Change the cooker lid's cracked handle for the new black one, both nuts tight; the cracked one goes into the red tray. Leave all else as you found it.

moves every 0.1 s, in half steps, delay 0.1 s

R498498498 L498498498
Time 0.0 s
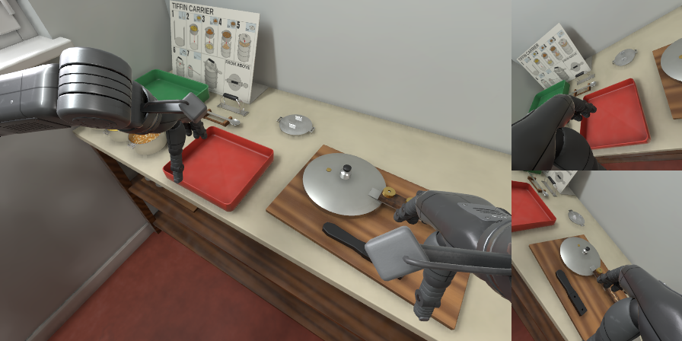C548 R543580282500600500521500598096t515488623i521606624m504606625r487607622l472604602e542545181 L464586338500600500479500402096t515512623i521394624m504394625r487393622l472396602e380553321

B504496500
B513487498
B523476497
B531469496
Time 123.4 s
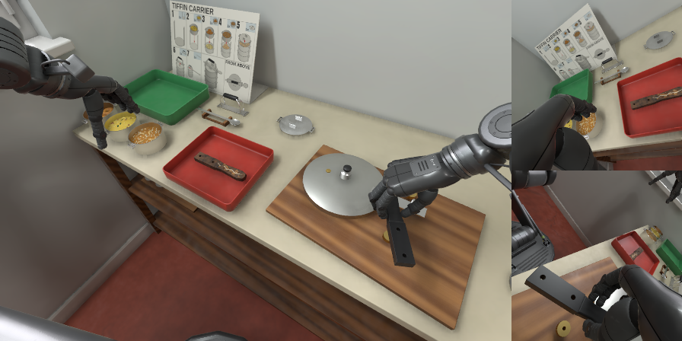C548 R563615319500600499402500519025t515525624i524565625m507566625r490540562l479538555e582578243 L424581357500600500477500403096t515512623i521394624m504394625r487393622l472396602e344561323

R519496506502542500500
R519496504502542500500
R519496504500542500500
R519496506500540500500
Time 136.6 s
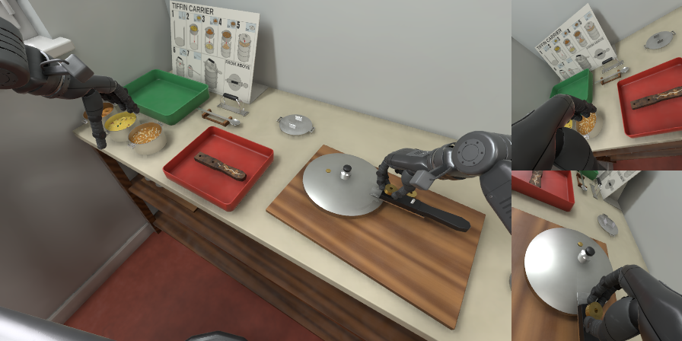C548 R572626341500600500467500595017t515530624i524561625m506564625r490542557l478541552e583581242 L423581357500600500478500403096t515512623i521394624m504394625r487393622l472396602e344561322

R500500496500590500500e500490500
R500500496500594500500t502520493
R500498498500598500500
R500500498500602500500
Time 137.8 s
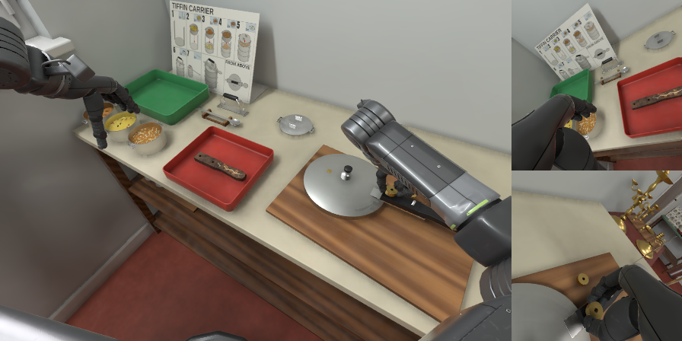C548 R572626341500600501598500480016t516531624i524561626m506564625r490543556l478542551e574578272 L423581357500600500477500403096t515512623i521394624m504394625r487393622l472396602e344561323

R496500498500608502500e447444570
R496500498500606502500t500519493e446452560
R498498500500600502500e447468556
R496498500502566502500
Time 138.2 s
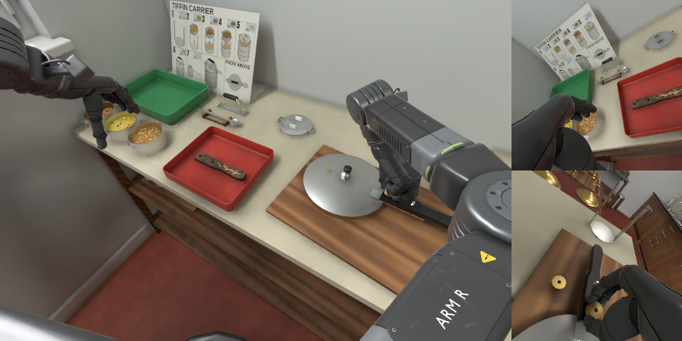C548 R572626341501600500558499418016t516531624i524561626m506564625r490543556l478542551e563567285 L423581357500600500477500403096t515512623i521394624m504394625r487393622l472396602e344561323

R496498500502528502500
R496498500
hold
hold
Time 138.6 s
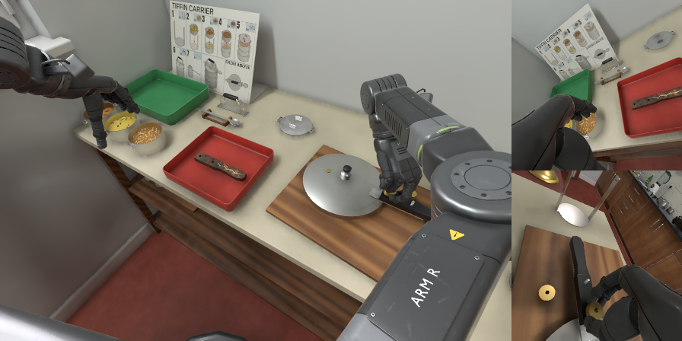C548 R572626341500600500531500405017t515531624i524561626m506564625r490543556l478542551e560566289 L423581357500600500477500403096t515512623i521394624m504394625r487393622l472396602e344561323

R496500500500494500500t500510497i499495498m500494498
R498500500500492500500t500499500i500499500m500499500
R498498500502490500500i500501500m500501500
R498498500502482502500t500499500i500501500m500502500
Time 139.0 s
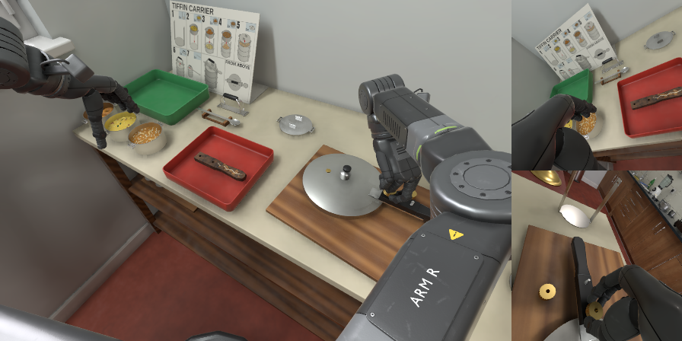C548 R572626341501600499534499406019t515529624i524562626m506565626r490543556l478542551e559566289 L423581357500600500477500403096t515512623i521394624m504394625r487393622l472396602e344561323

R498494500500448502500t500498500i500502500m500502500e510474481
R500490500500410500500t500497500i500502500m500502500
R500488498500388500500t499493500i500510499m500507499r500499502l501498502
R498490496500384500500i499509499r500498506l501498503
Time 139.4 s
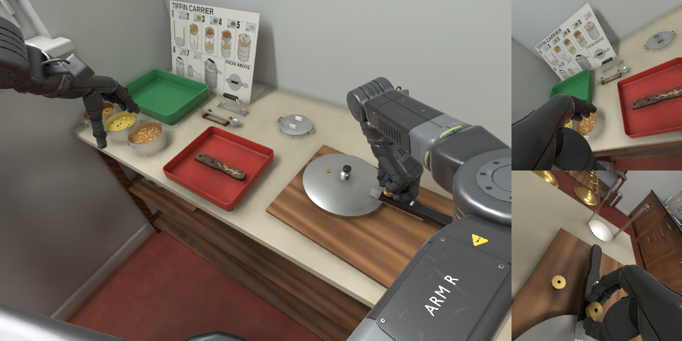C548 R572625342500600500571500429024t516527624i524564626m506568626r490543556l478542551e562561285 L423581357500600500477500403096t515512623i521394624m504394625r487393622l472396602e344561323

R500494496500384500500i499506500m501504500r500500505l501498506e545482423
R500496498500384500500m501500500r500499503
R498498498500384502500r500500502l500499503
R498498498500384502500m500499500r500500502l500500502
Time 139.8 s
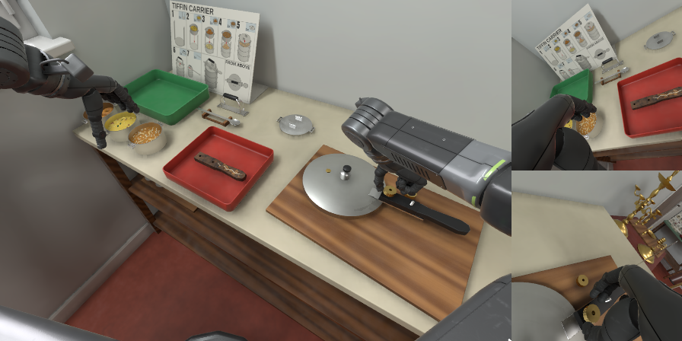C548 R572624341500600499600500504036t515522624i523572626m506573625r490541562l479539557e571558270 L423581357500600500477500403096t515512623i521394624m504394625r487393622l472396602e344561322

R500498498502384500500r500500502l500500502
R500496498502386500500r500500502
R500498498502392500500r500500502
R500496498502398502500
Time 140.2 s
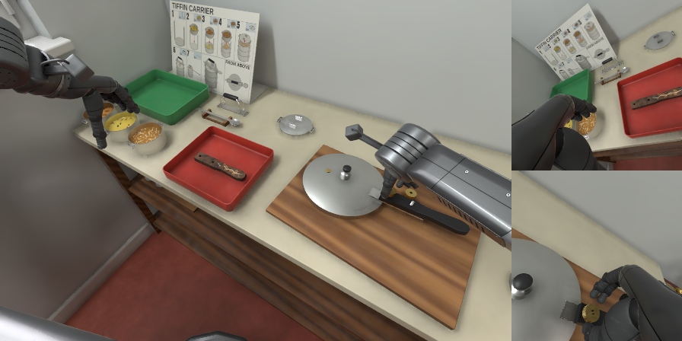C548 R572624341500600499567500575035t515522624i523572626m506572625r490541564l478539559e580564250 L423581357500600500477500403096t515512623i521394624m504394625r487393622l472396602e344561322

R500498498500408502500r500499501
R502498500500416502500r500499501
R502496500502420500500
R502496500502420500500
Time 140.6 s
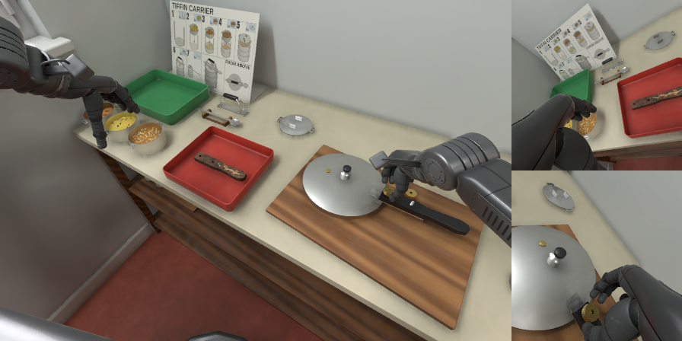C548 R572624341500600499509501600035t515522624i523572626m506572625r490540566l478539559e582569240 L423581357500600500477500403096t515512623i521394624m504394625r487393622l472396602e344561322

R500496498500420500500
R500498500500418500500e497518530
R498498500500408500500e495528549
R498500498500398500500
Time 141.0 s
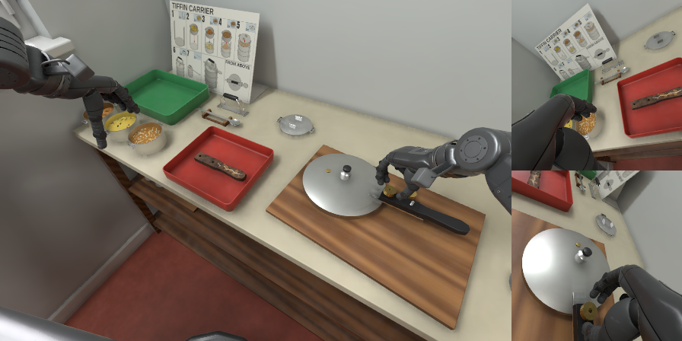C548 R572624341501600500454501589035t515522624i523572626m506572625r490540566l478539559e582572243 L423581357500600500477500403096t515512623i521394624m504394625r487393622l472396602e344561323

R498498498500388502500
R498502498500386500500
R496504498500382500500
R496506498498384500500e439498629
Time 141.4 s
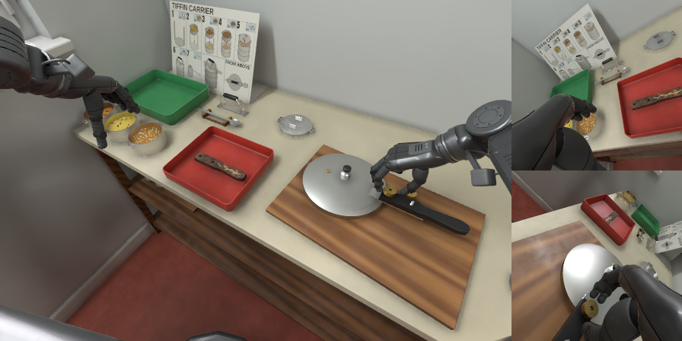C548 R572625341500600501405500532035t515522624i523572626m506572625r490540566l478539559e579576260 L424581357500600500477500403096t515512623i521394624m504394625r487393622l472396602e344561323

R496502498498414500500
R498496498498458498500
hold
hold
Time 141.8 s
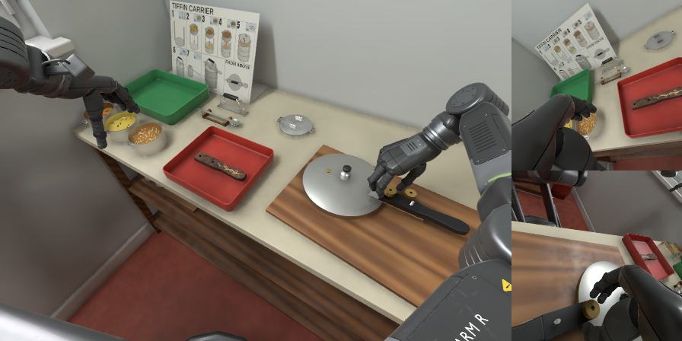C548 R572626341499600500401499484035t515522624i523572626m506572625r490540566l478539559e570575278 L423581357500600500477500403096t515512623i521394624m504394625r487393622l472396602e344561323

hold
R498498498500504498500t500503501i500495500m500496500
R498498496502508498500t500504501i500494500m500495500
R497498494502510500500i500494500m500495500
